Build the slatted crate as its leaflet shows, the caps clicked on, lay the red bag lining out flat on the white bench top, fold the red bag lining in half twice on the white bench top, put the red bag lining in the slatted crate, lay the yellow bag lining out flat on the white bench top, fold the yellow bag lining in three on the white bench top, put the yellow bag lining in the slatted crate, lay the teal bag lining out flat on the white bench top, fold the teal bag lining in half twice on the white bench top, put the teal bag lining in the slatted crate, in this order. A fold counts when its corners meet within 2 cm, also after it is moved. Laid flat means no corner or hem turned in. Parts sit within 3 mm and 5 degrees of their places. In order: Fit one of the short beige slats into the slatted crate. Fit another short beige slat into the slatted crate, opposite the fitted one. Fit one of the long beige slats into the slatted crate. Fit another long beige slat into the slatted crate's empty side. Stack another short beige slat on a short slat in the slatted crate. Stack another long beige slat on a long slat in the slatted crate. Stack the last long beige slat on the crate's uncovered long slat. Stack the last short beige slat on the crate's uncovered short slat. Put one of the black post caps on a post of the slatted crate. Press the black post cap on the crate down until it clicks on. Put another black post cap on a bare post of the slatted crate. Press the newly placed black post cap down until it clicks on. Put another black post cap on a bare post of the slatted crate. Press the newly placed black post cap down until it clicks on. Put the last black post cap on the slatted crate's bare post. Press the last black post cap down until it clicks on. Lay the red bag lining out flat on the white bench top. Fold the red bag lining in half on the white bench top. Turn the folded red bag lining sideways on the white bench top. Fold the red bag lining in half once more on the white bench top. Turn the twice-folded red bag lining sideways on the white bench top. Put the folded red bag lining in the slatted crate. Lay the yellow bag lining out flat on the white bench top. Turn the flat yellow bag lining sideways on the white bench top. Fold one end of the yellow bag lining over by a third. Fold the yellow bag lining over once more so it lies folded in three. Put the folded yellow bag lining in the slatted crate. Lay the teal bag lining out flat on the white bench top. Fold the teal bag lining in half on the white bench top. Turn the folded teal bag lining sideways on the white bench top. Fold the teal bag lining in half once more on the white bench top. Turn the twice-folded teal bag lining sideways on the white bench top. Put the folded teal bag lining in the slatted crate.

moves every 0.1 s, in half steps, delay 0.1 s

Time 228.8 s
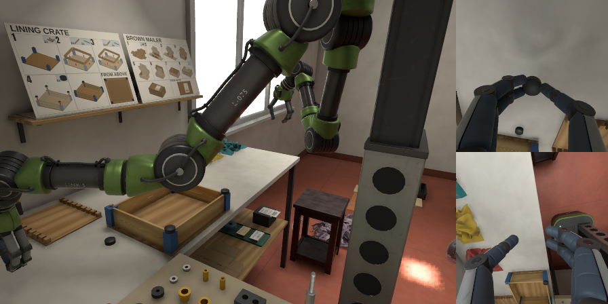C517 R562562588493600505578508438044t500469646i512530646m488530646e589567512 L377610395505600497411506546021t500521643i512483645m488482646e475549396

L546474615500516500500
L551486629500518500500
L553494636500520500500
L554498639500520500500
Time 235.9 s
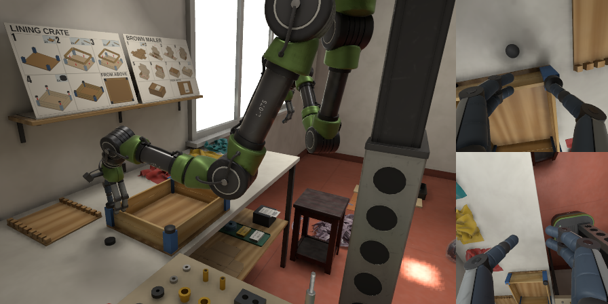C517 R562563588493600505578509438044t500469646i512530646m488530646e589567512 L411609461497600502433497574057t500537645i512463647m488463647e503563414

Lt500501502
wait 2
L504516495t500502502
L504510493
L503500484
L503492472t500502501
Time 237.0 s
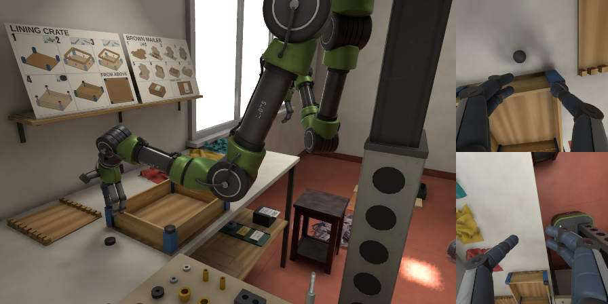C517 R562563588493600505578508438044t500469646i512530646m488530646e589567512 L411608455499600501433499574059t500539647i512463647m488463647e504564412

L502572450t500494499i500505500m500505500
L500584470t500496499i500503499m500503499
L500576487t500488497i500510498m500510498
L502558494t500496499i500504499m500503499
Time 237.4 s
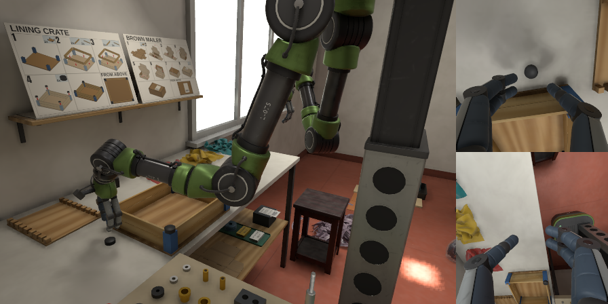C517 R562562588493600505578508438044t500469646i512530646m488530646e589567512 L411618445500600500433500574046t500533645i512469647m488469647e506564409

L503532499t500500501i500499501m500499501
L503514499i500496501
hold
Lt500502500
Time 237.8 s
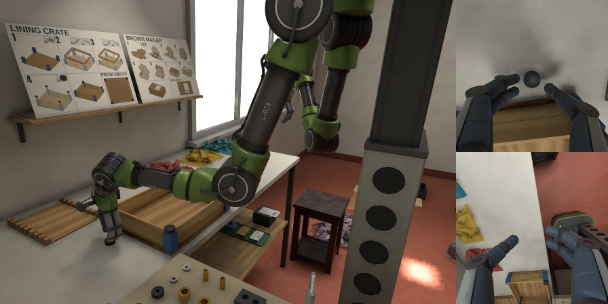C517 R562562588493600505578508438044t500469646i512530646m488530646e589567512 L411625445500600500433500574042t500530646i512471647m488471647e506565409

Lt500501500
hold
L501502498499500497500
L500506500497500497500
L498512499496500494500
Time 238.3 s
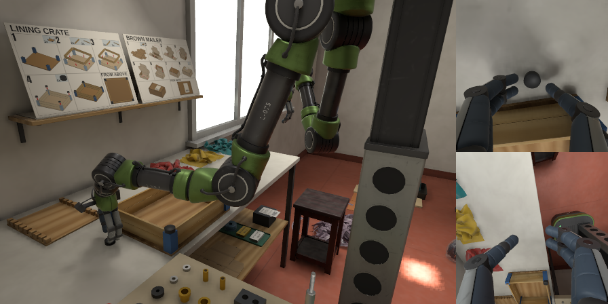C517 R562562588493600505578508438044t500469646i512530646m488530646e589567512 L411625445500600500433501574044t500531646i512470647m488470647e506564409

L498518499494500494500
L496522499
L498522499495500496500
L500520500
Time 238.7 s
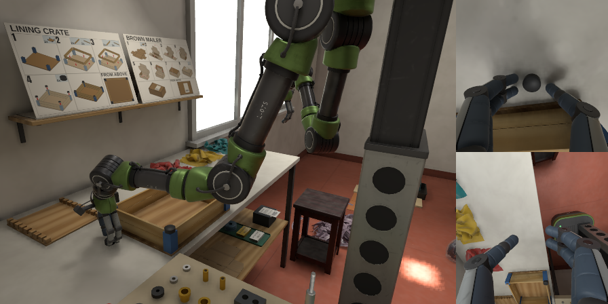C517 R562562588493600505578508438044t500469646i512530646m488530646e589567512 L410629445504600497433505574044t500531646i512470647m488470647e503564410

hold
hold
hold
hold
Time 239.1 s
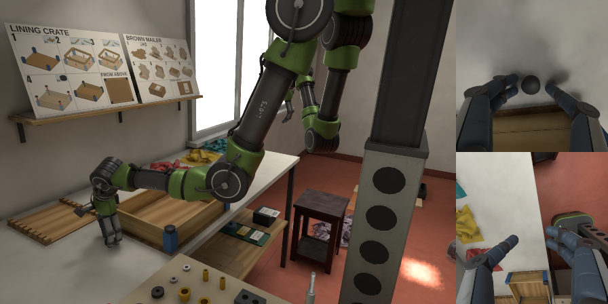C517 R562563588493600505578508438044t500469646i512530646m488530646e589567512 L410630445504600496433506574043t500530645i512470647m488470647e502563410

Lt500497500i500504500m500505500
Lt500496500i500505500
L503506497i500505500m500505500
Lt500496500i500505500m500505500
Lt500496500i500505500m500505500
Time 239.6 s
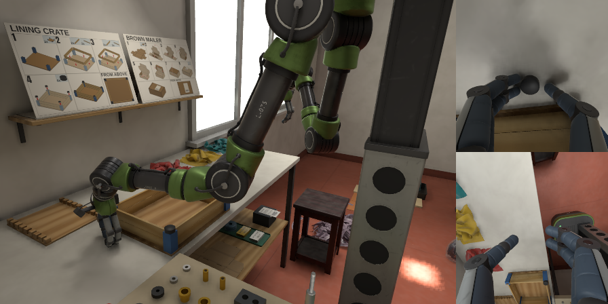C517 R562563588493600505578508438044t500469646i512530646m488530646e589567512 L410630445503600496433505574037t500528645i512474647m488474647e502563410

Lt500496500i500505500m500505500
Lt500501501i500505500m500506500
Li500505500m500506500
Lt500502500i500505500m500506500
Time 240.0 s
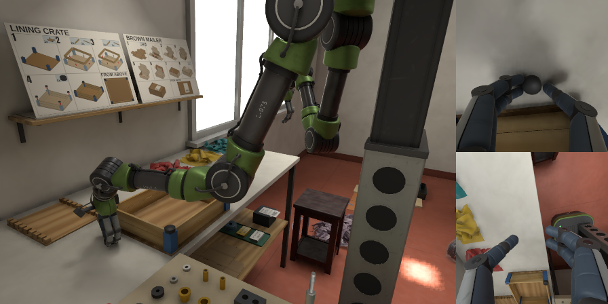C517 R562563588493600505578508438044t500469646i512530646m488530646e589567512 L410630445503600496433505574029t500527645i512480647m488481647e502563410

Li500505500m500506500
Li500505500m500506500
Li500505500m500501500
Lt500490498i500508497m500508497
Lt500478493i500515493m500516492
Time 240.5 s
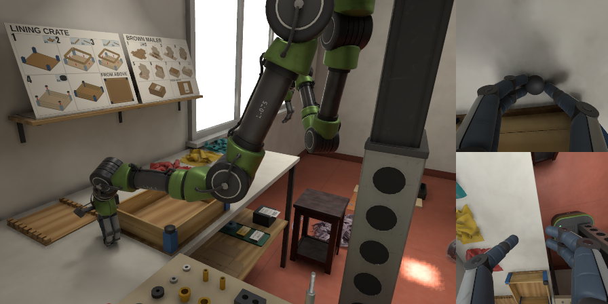C517 R562563588493600505578508438044t500469646i512530646m488530646e589567512 L410630445504600496433505574026t500528645i512485647m488485647e502563410

Lt500469487i500521489m500523488
Lm500522489
hold
Li500520490
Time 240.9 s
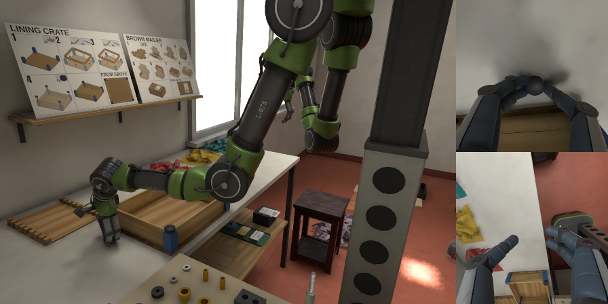C517 R562563588493600505578508438044t500469646i512530646m488530646e589567512 L410630445504600496433506574021t500526644i512487646m488487646e502563410

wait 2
L503494497
L503480497
L501452496
L500422500
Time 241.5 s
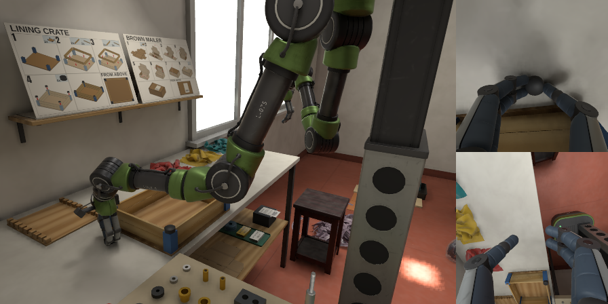C517 R562563588493600505578508438044t500469646i512530646m488530646e589567512 L410629445504600496433506574021t500525644i512487646m488487646e503563410

L503400505
L508390515500502500500
L517402537500506500500
L527422564500508500500
